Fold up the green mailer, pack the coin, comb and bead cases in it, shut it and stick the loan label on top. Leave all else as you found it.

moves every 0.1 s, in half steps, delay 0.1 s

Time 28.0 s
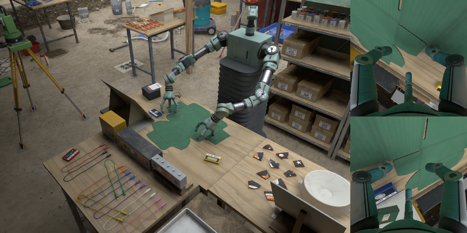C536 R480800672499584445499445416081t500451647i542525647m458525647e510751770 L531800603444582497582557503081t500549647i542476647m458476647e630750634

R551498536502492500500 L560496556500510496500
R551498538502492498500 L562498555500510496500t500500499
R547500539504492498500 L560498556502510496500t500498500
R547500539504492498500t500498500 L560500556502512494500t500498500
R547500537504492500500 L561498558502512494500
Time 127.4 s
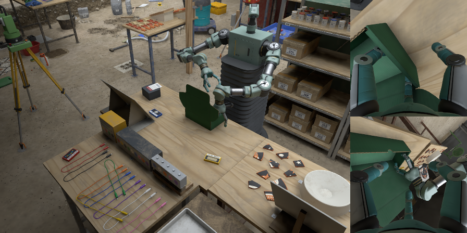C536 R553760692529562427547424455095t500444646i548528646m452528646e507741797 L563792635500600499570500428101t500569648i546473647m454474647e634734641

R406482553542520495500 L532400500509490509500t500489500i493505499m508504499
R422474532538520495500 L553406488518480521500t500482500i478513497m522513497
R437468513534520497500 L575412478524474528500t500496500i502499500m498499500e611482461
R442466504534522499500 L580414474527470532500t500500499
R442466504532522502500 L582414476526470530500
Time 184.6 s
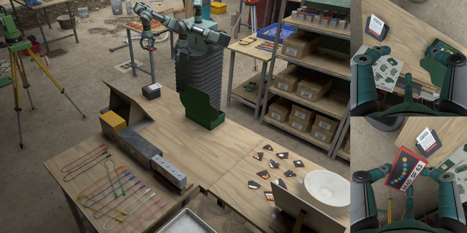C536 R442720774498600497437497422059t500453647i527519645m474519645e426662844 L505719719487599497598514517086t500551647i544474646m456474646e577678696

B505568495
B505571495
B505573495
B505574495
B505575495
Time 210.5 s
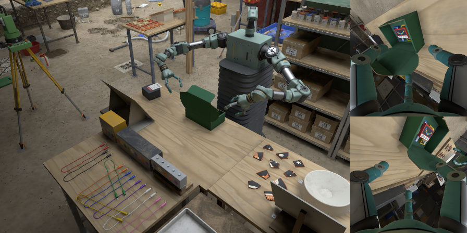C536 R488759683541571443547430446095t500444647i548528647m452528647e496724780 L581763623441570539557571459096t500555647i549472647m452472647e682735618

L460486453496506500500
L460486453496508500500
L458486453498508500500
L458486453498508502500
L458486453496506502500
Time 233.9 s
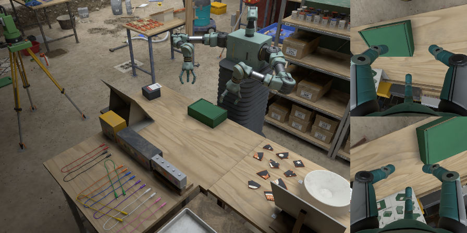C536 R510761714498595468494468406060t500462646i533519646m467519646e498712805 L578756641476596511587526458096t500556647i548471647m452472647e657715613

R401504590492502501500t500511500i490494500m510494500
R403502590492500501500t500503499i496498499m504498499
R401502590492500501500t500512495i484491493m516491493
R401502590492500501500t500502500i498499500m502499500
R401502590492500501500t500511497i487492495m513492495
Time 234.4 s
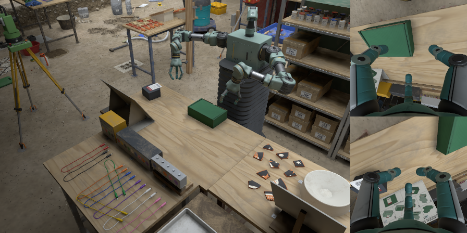C536 R488762733498593462493462408028t500476644i518511644m482511644e506712825 L578756641476596511587526458096t500556647i548471647m452472647e657715613

R402502588492500503500t500496503i504502503m496502503
R402502588492500503500t500502500i496498499m504498499
R402502588492502503500t500511496i486492493m514492493
R400502588492502503500t500499501i504502502m496503502
R402504588492500503500
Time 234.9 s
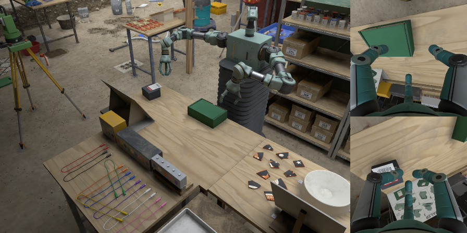C536 R467763751498590457493457410009t500484643i509506641m491505641e511711833 L578756641476596511587526458096t500556647i548471647m452472647e657715613

R406502583492500503500t500491504i512507506
R434500561
hold
hold
hold
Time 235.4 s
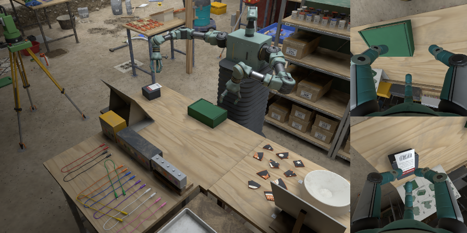C536 R452764764497588453493453412031t500476647i520512647m480512646e511712833 L577756641476596511587526458096t500556647i548471647m452472647e657715613

hold
hold
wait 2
R502496498
hold
hold
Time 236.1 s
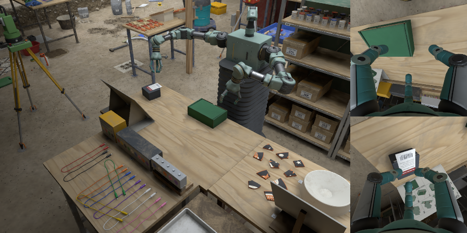C536 R452763764497588453493453412031t500476647i520512647m480512646e511712833 L578756641476596511587526458096t500556647i548471647m452472647e657715613

R504496500
hold
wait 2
R504510504487506491500
R506522506477512484500
R507534510466516477500
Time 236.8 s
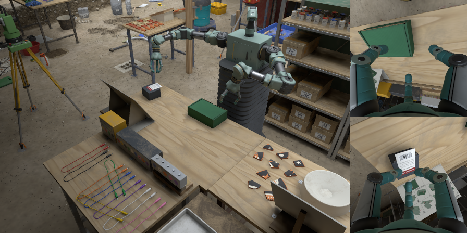C536 R452764763498587451491451413031t500476647i520512647m480512646e512712833 L578756641476596511587526458096t500556647i548471647m452472647e657715613

R507536512464518475500
R507538512462518475500
R507536510464518477500
R507528508471514482500
R506518506481510487500
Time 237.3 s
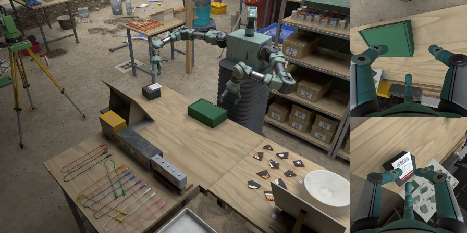C536 R453772765505571430471434431031t500476647i520512647m480512646e513715835 L578756641476596511587526458096t500556647i548471647m452472647e657715613

R504510502487506491500e500518494
R506506498489504493500e500530494
R504506500489504493500e502538496
R506508504489506493500e504542500
R504508506492506495500e504538500
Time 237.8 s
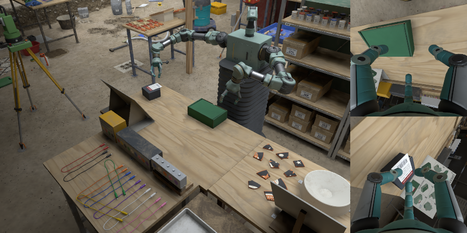C536 R453775765506563423463430439031t500476647i520512647m480512646e514719835 L578756641476596511587526458096t500556647i548471647m452472647e657715613

R506512506489508493500e508544501
R506518506481510487500e512564497
R509526507475512484500e517588493
R509532507469514482500e523604488
R509536507467514486500e529608484
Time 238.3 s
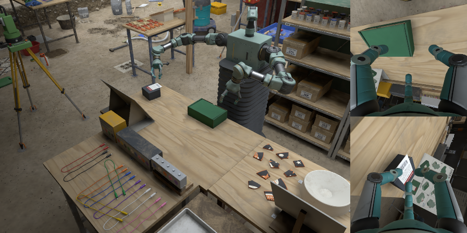C536 R454778766506553416454427451031t500476647i520512647m480512646e517733835 L578756641476596511587526458096t500556647i548471647m452472647e657715613

R508540501466510503500e533608479
R508540495469504520500e536610471
R505542490471502534500e537610461
R505540488473500538500e532606449
R504530480480500530500e522580450
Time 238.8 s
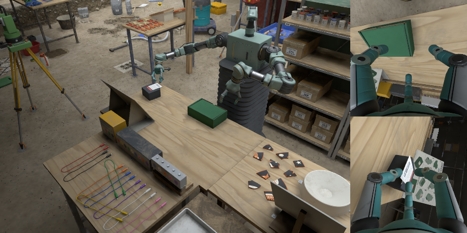C536 R454787765498533406458414471031t500476647i520512647m480512646e525755830 L578756641476596511587526458096t500556647i548471647m452472647e657715613

R502514474489500517500e509552457
R499500466e500528468
R499496464e496518472
R499496464
R499496466
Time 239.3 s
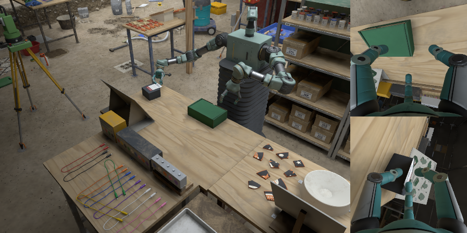C536 R454790759496526404467409477031t500476647i520512647m480512646e526763823 L578756641476596511587526458096t500556647i548471647m452472647e657715613

R500496476
hold
hold
R504496500
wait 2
Rt500505500i495497500m503498501
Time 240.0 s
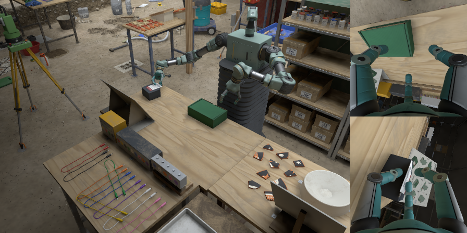C536 R454790756496526404467409477031t500476647i520512647m480512646e526763822 L578756641476596511587526458096t500556647i548471647m452472647e657715613

hold
Rt500505500i495497500m504497500
Rt500505500i495497500m505497500
Rt500505500i495497500m505497500
Rt500505500i495497500m505497500
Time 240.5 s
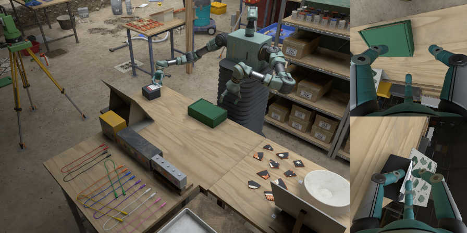C536 R454790756496526404467409477017t500484647i514508647m485509647e526763822 L578756641476596511587526458096t500556647i548471647m452472647e657715613

Rt500505500i495497500m505497500
Rt500505500i495497500m505496500
Rt500505499i495497499m505496499
Rt500501500i494497500m506495499
Rm506495499
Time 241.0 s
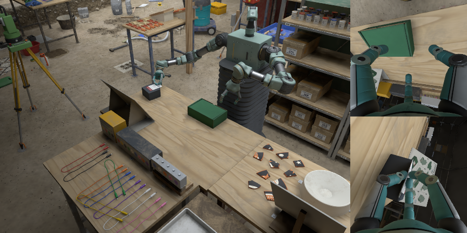C536 R454790756495526404467409477004t500489647i507504647m491507648e526763822 L578756641476596511587526458096t500556647i548471647m452472647e657715613

Ri497498500m506495499
Rt500505498i496498497m505495496
Rt500509496i492496494m508493493
Rt500511495i489494492m511492491
hold
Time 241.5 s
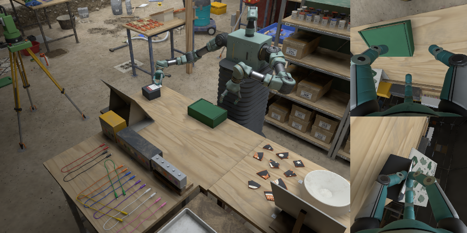C536 R454790755496526404467409477000t500490647i505503647m493506647e526763822 L578756641476596511587526458096t500556647i548471647m452472647e657715613

R502498500i489494493
hold
hold
R502490500
R500484500
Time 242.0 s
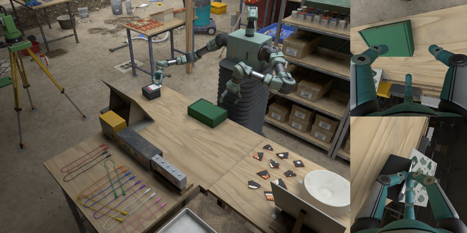C536 R454790755496526403467409477000t500491646i505503646m494506646e526763822 L578756641476596511587526458096t500556647i548471647m452472647e657715613

R500478498
R500474498
R498464498
R496452496t500507496i491495494m509494494
R494444494t500506497i492496495m508495495
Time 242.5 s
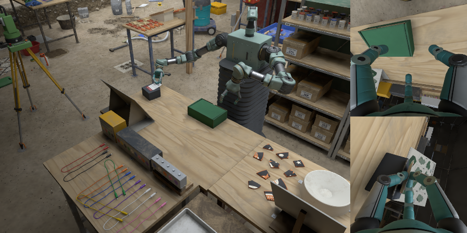C536 R453784755496526404467409477000t500491646i505502646m494505646e525762823 L578756641476596511587526458096t500556647i548471647m452472647e657715613

R497440490t500507497i491495495m509494495
R528438474500498500500
R565434455500496500500t500506498i492496496m508495496
R596432439500492500500t500506497
R605430434500492500500i492496495m508494495
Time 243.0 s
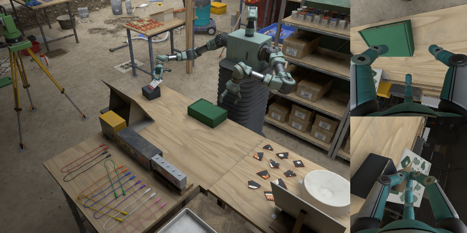C536 R460772749497526404467409476000t500491647i505503647m493505647e528759830 L578756641476596511587526458096t500556647i548471647m452472647e657715613

R607438430500492498500t500507496i491495494m509494494
R609448428500492498500t500508496i490494493m510493493
R610462421500492498500t500507496i491495494m509494494
R612474419500492500500t500506497i492496495m507495495
R614482417500492500500
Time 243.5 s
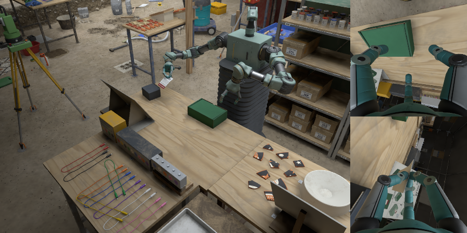C536 R482762733503527404467409474000t500491646i505503646m494505646e533759835 L578756641476596511587526458096t500556647i548471647m452472647e657715613

R614484417500492500500
R614484417500492498500
R612484417
R612484417500494500500
R612484417500492500500t500507497i491495495m509494495e477520456
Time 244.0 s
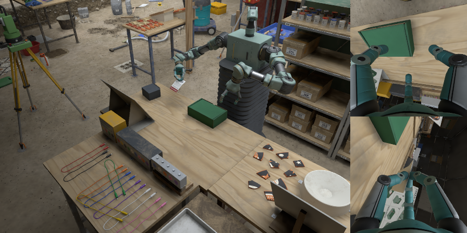C536 R505760716507527404468410472000t500491646i505503646m493505646e532760833 L578756641476596511587526458096t500556647i548471647m452472647e657715613

R612484417500492500500t500506497i492496495m508495495e479534437
R612484417502492498500e484550421
R612484417502494498500e491560404
R606486422502494500500e496562396
R576488444500496500500
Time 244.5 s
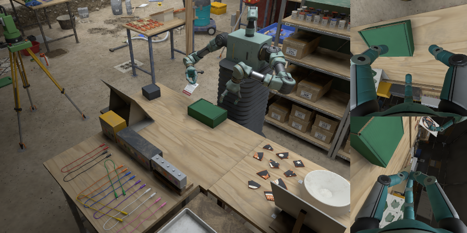C536 R529757698512528405469410469000t500491646i505503646m493505646e529770818 L578756641476596511587526458096t500556647i548471647m452472647e657715613

R542492471
hold
hold
hold
hold
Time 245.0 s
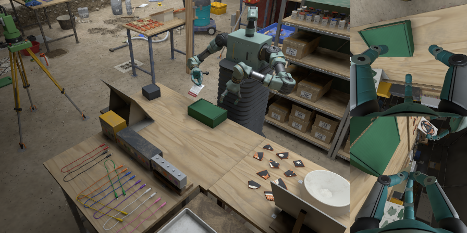C536 R534756694513528405469410469000t500491646i505503646m494505646e530773812 L578756641476596511587526458096t500556647i548471647m452472647e657715613

hold
hold
R500500502
hold
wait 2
R522514476 Lt500496500i497503500m504502500
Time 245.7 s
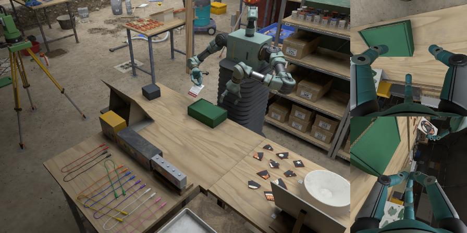C536 R534757694513528405469410469000t500491646i505503646m494505646e530773813 L578756641476596511587526458096t500556647i548471647m452472647e657715613

R542530451 Lt500489500i490506500m510506500
R561544429 Lt500489500i490506500m510506500
R566546423 Lt500489500i490506500m510506500
R566546425e565566409 Lt500489500i490506500m510506500
R563544429e566558417 L498498502498502498500t500489500i490506500m510506500
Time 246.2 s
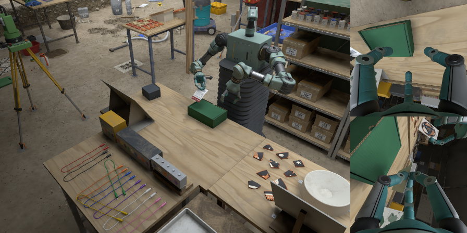C536 R543764683513528405469410469000t500491646i505503646m494505646e539785798 L578756641476596511587526458071t500543647i538478647m463478647e657715613

R544538450e552540444 L481508509493512492500t500488500i489506500m510506500
R524532476502500500500e532520475 L457518515489524485500t500488500i489506500m511506500
R506526496 L439528521484534479500t500488500i489506500m511506500
R500522502502500498500 L431530521482538475500t500496499i494504498m506503498
R498522504 L431532521482540475500t500486495i482511492m518510492
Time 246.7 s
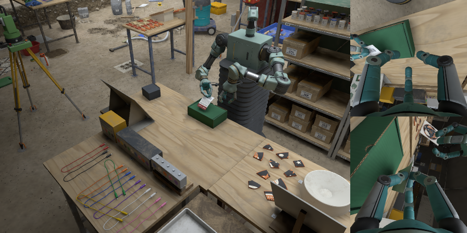C536 R550772675513529405469410469000t500491646i505503646m494505646e547790792 L571760642486599508582516446035t500525647i522487647m478487647e642714615

R502520504502500498500 L437532521482536477500t500497499i496503499m504503499
R504522506504500496500 L450530522487526483500t500487495i485508493m514509493
R508524505508500493500 L463528521t500504503i506496504m494497504
R509526507509500491500 L475526520
R511526509511500489500 L478530522
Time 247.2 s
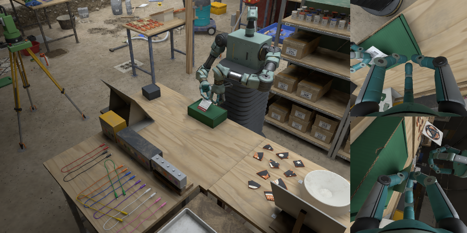C536 R550777676514531406466412466000t500491646i505503646m494505646e548791794 L560766646500600500571500429014t500517644i512493643m488493643e625715621

R509528509515500485500 L472538526500500502500t500503501e467542521
R509530509517500483500 L460546531
R507528508519500481500 L451548536i501500500
R506522506517500483500 L443544540
R504512504513500489500 L440540549
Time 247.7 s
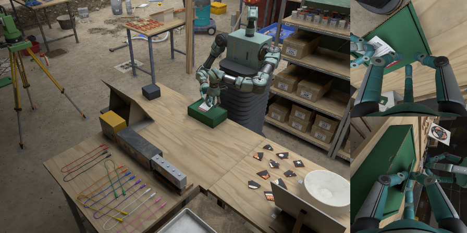C536 R552784677518539410456421457000t500491646i505503646m494505646e547790794 L552775652500600500571500429027t500522647i519489647m481490646e616723626

L438536555
L438536561
L442534559
L459530543
L480526524
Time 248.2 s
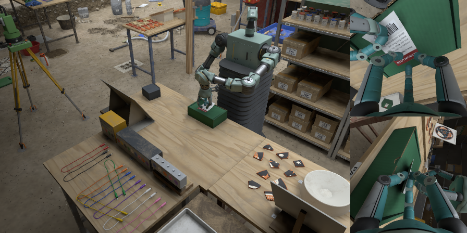C536 R552785678520542412454424453000t500491646i505503646m494505646e546790794 L539784663500600500571500429028t500522647i519489647m481490646e603728637

L496522506
L502520500e501526508
L504520500
L504522500
Lm499499501
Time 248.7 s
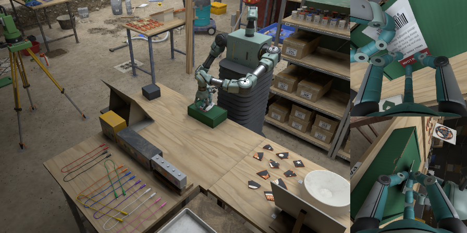C536 R552785678520542412454424454000t500491646i505503646m494505646e545789794 L537788665499600500571500429027t500522646i519489646m482490646e603731638

hold
Ri491495495m509494495
Rt500507496i490494494m510493494 L504520500m498499502
Lt500499500i498501499m501501500
Lt500496499i493504498m506503498
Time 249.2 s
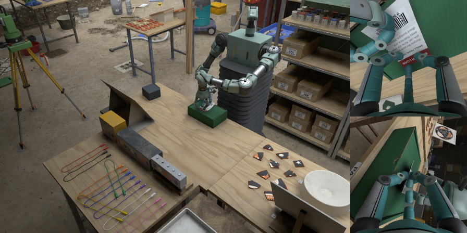C536 R552785678520542412454424454000t500491646i505503646m494505646e545789793 L537788665499600499571500429027t500522646i519489646m482490646e603731639

Rt500504498i495497497m505497497 Lt500492497i489506495m510506496
R502496502t500501500i500501500m500501500 Lt500492497i489506495m510506495
Rt500499500i501501500m499501500 Li493504497m507504497
R504494502t500497500i503501500m498501500 Lt500506504i509495504m491495504
R504494502t500495500i503502500m497501500 Lt500510506
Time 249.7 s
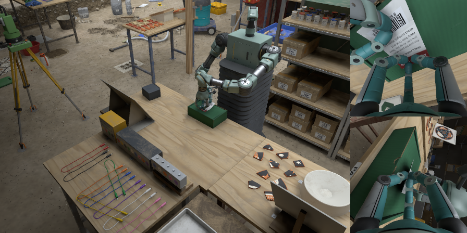C536 R552785678520542412454424454002t500490647i506504647m492507647e545789794 L538789664500600499571499430006t500514642i508496641m492495641e603732639

Rt500491500i508505500m493503500 Lt500512507i511494505
R504494504t500486500i511507500m488505500 Lt500512506i509494504m490494504
R506492506500498498500t500486499i510506500m491504500 Lt500512506i508495504m491494504
Rt500487499 Lt500512505i508495503m491494504
R509494509500498498500t500489500 Lt500513505i508495503
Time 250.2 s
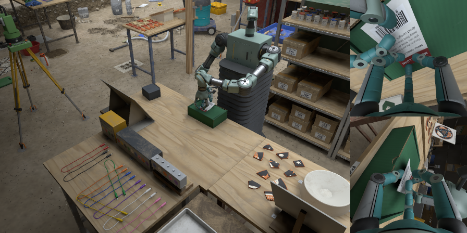C536 R552784677519542411454424454023t500480645i517510646m483510646e545789793 L537788665499600499571500429021t500518645i516491645m484491645e602731639

R513496511m497502501 Lt500514505i509494503m492494504
R517496517t500491502m497503501 Lt500515505m491494504
R522494520e511504511 Li509495503
R524494522t500493502m498503501 Lt500515505i508495503m491494504
R526494522 L506520498i506496503m491495504
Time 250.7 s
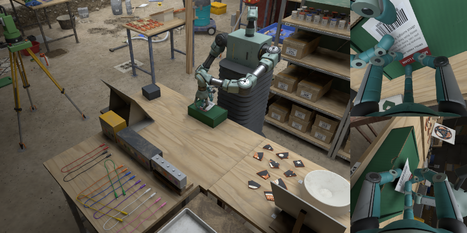C536 R553783679519542411454424454030t500475646i519511646m480511647e547790795 L537788665499600500571500429029t500522646i521489647m481488646e602731639

R524494520t500496501m501500500
R523494518t500498501 Lt500505502i500498500m497499501
Rt500498501 Lt500495499i492503497m507503498
Rt500498501 Lt500493498i490504497m508504497
Rt500505499 Lt500493498i491504497m508505497
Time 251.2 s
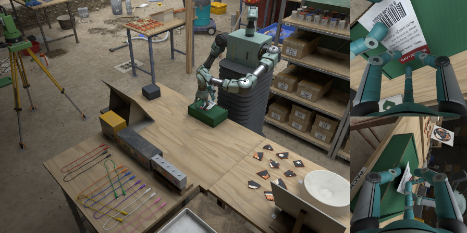C536 R557783683520542411454424454032t500472648i519511646m481511647e548790797 L537788665499600499571500430030t500523646i520489646m481488646e602731639

Rt500506499
hold
hold
Rt500501500
R498498500 Li501500500
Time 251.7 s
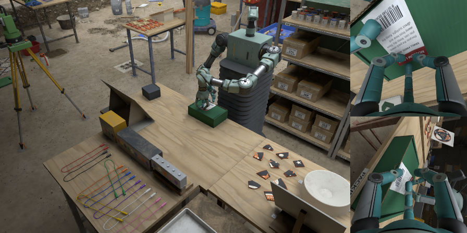C536 R557783682520542411454424454028t500477647i519511646m481511647e548790797 L538788664500600498571499430017t500518644i514491644m487493644e602731639

R496498500 Lt500499500m499500500
hold
hold
Lt500498501m501500500
hold
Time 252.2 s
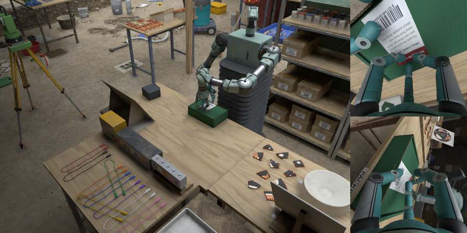C536 R556783682520542411454424454028t500478647i519511646m481511647e547790797 L538788664500600498571499430017t500519644i515492644m488493644e602731639

R500500500
R498494504
R490468525
R481440546500498502500
R468436553505492510500 L498512504
R461450545509484519500 L498508504
R454468534512478527500e405428511 L498504504
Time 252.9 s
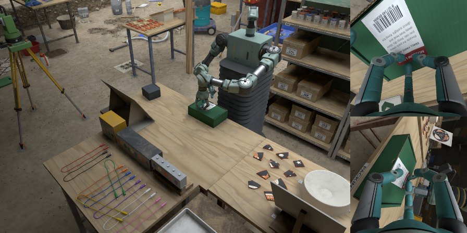C536 R553775689521543412457424452028t500478647i519511646m481511647e536782802 L538788664500600498571499430017t500519644i515492644m488493644e602731639

R454476528514474531500e412426507 L498500504
R454478526515472533500e420426504 L502496504t500506503i504497503m493496503
R456476527515472533500 L502494502t500506503
R456476527515474533500 L504490502t500506503
R458476527515474533500 L504488500t500506502i502499501
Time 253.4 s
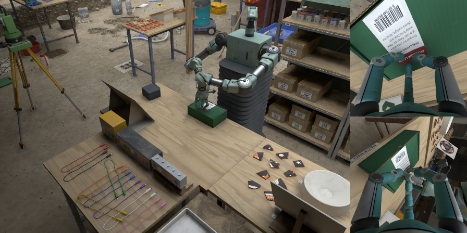C536 R543770695525557422484423439028t500478647i519511646m481511647e519767803 L537788665500600500571500429024t500520646i517490646m483490646e602731639

R458476525515474533500 L506486500t500506502
R458476525515472533500 L504484500t500501500
R458478527515472533500 L504484500t500498499
R456478529514476531500 L504484502t500497499
R447476536514488523500 L513488509
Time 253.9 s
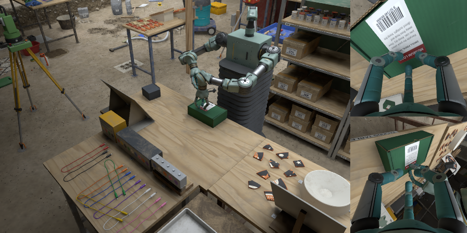C536 R534766701524571433515429431028t500478647i519511646m481511647e509752804 L537785665500600500571500429029t500524647i519489647m481489647e603729638

R435476545513502513500e482448529 L523492518
R426474554515512507500e487446545 L532496524
R422476558514518505500e494448549 L536498525
R420474558514518505500e496446546 L536498525
R426476554512518503500 L534498525
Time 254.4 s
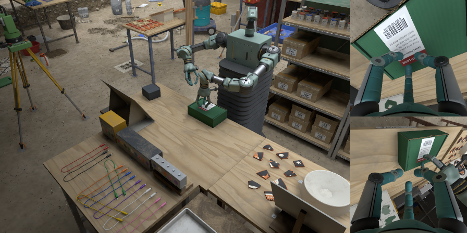C536 R519762711515579440519438424028t500478647i519511646m481511647e507741812 L542784669499600500571500429028t500522647i519489647m481489647e605728636

R449482538508512501500 L523504518
R473488520 L515512509
L506518502
L504520500
L502518500
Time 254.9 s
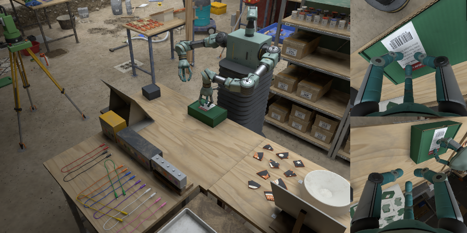C536 R510760717511582443514442420028t500478647i519511646m481511647e507736817 L545787671500600500571500429028t500522647i519489647m481489647e606730635

R504498500 L502518502
hold
hold
L504502500
L504492500
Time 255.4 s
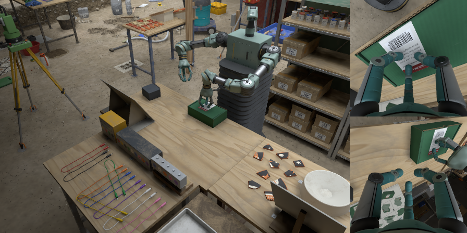C536 R510760717511582443514442420028t500478647i519511646m481511647e507736816 L545788671499600499571500429028t500522646i519489647m481490646e606730635

L504482500t500499500
L508474505
L530474528e504490494
L552484550
L550500548
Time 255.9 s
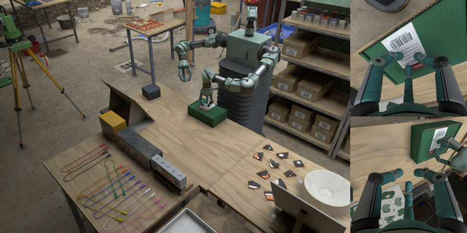C536 R510760717511582443514442420028t500478647i519511646m481511647e507736817 L547785673500600500571500429028t500522647i519489647m481489647e606728634

L532510528
L511518509
L504520500
L502520500
L502518500
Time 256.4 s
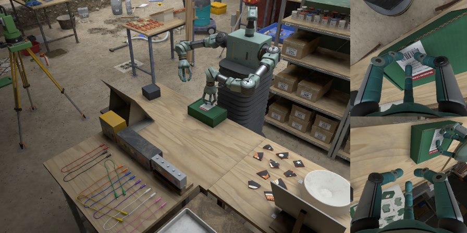C536 R510760717511582443514442420028t500478647i519511646m481511647e507736816 L552788678500600500571500429028t500522647i519489647m481489647e607730634

L504512502
L504512502
Lt500501500
hold
hold
